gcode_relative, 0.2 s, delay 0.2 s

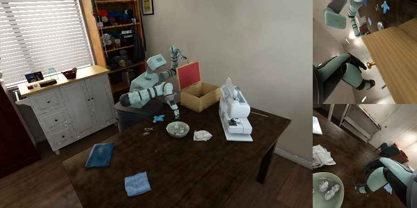R 526 -401 202, 2 4 -100, 65 -76 -2, 38, tips 13 14 104, 18 65 105, 3 65 105. L 405 336 412, 93 -8 -37, 4 99 -11, 22, tips 13 -15 104, 13 -63 105, 5 -37 62. Base. Camera 853 -1369 845, -38 80 -47, 92 39 -8

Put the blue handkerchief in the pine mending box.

T1 G91 G1 X-11.4 Y-44.0 Z-7.2 A0.1 B-0.6 C-4.2 S37.9
T2 G91 G1 X0.0 Y0.0 Z0.0 A0.0 B0.0 C0.0 S22.0
